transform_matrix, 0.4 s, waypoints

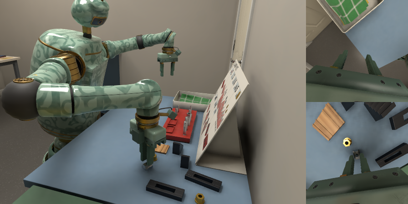R 437 -441 35, 0 1 -100, 70 -71 -1, 18. L 514 236 144, 0 -1 -100, -90 -44 0, 55. Base. Camera 467 -986 430, -2 93 -36, 100 3 2
right matrix: 0.710 0.704 -0.003 0.437 0.704 -0.710 0.012 -0.441 0.007 -0.010 -1.000 0.035; gripper: 0.018
left matrix: 0.441 -0.897 0.003 0.514 -0.897 -0.441 -0.006 0.236 0.006 0.000 -1.000 0.144; gripper: 0.055
base: 0.000 0.000 0.000

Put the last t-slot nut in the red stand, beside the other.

right matrix: 0.709 0.705 0.000 0.437 0.705 -0.709 0.011 -0.441 0.007 -0.008 -1.000 0.020
